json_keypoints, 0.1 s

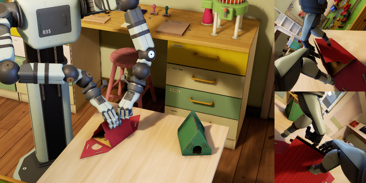R 534 75 74, 22 16 -96, 96 15 25, 61, tips 13 2 104, 18 76 105, 3 75 105, -10 76 102. L 526 140 68, 2 -3 -100, -53 85 -4, 51, tips 13 7 104, 13 -76 106, 5 -37 62, -8 -34 55. Base. Camera 1829 -471 1046, -77 39 -51, 45 89 1
{"right": {"points": [507.5, 56.0, 189.2, 495.7, 69.0, 63.8, 573.0, 81.1, 83.8], "thumb": [12.6, 2.2, 104.3], "index": [17.7, 75.6, 105.2], "middle": [2.9, 75.5, 105.2], "ring": [-10.4, 76.1, 102.1]}, "left": {"points": [524.0, 143.7, 187.7, 507.8, 170.3, 66.5, 545.1, 109.9, 69.1], "thumb": [12.5, 7.1, 104.3], "index": [13.0, -76.5, 106.3], "middle": [5.2, -36.6, 62.3], "ring": [-8.4, -33.7, 55.5]}, "base": [0.0, 0.0, 0.000]}

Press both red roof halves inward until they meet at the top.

{"right": {"points": [509.3, 55.5, 186.8, 494.6, 68.2, 61.8, 571.8, 80.7, 79.7], "thumb": [12.7, 2.5, 105.1], "index": [17.7, 75.5, 105.4], "middle": [2.9, 75.7, 105.2], "ring": [-10.4, 76.3, 102.1]}, "left": {"points": [523.6, 143.5, 186.3, 507.2, 170.6, 65.3, 544.9, 110.9, 67.4], "thumb": [12.5, 7.0, 104.3], "index": [13.2, -76.1, 106.4], "middle": [5.2, -36.6, 62.4], "ring": [-8.4, -33.7, 55.6]}}
